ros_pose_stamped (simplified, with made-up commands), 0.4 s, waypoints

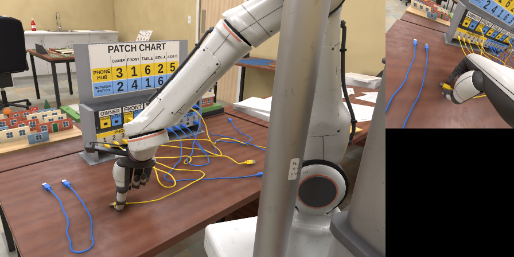R 346 381 21, 0 20 -98, 100 -6 -1, 12, tips 21 42 177, 22 88 178, 9 61 105, -14 58 94, -31 55 84. Base. Camera -389 388 508, 90 -26 -36, -27 -96 2
pose: {position: {x: 0.3463, y: 0.3810, z: 0.0212}, orientation: {x: -0.723, y: -0.683, z: -0.070, w: 0.071}}
gripper: {position: 0.0116}
thumb: {thumb_x: 0.0214, thumb_y: 0.0419, thumb_z: 0.1767}
index: {index_x: 0.0222, index_y: 0.0881, index_z: 0.1783}
middle: {middle_x: 0.0085, middle_y: 0.0615, middle_z: 0.1052}
ring: {ring_x: -0.0139, ring_y: 0.0575, ring_z: 0.0939}
little: {little_x: -0.0306, little_y: 0.0554, little_z: 0.0842}
base: {forward: 0.0000, left: 0.0000, turn_left: 0.000}

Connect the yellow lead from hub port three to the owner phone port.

pose: {position: {x: 0.3458, y: 0.3807, z: 0.0170}, orientation: {x: -0.729, y: -0.677, z: -0.070, w: 0.065}}
gripper: {position: 0.0000}
thumb: {thumb_x: 0.0212, thumb_y: 0.0498, thumb_z: 0.1771}
index: {index_x: 0.0223, index_y: 0.0790, index_z: 0.1784}
middle: {middle_x: 0.0083, middle_y: 0.0616, middle_z: 0.1054}
ring: {ring_x: -0.0139, ring_y: 0.0576, ring_z: 0.0941}
little: {little_x: -0.0303, little_y: 0.0554, little_z: 0.0842}
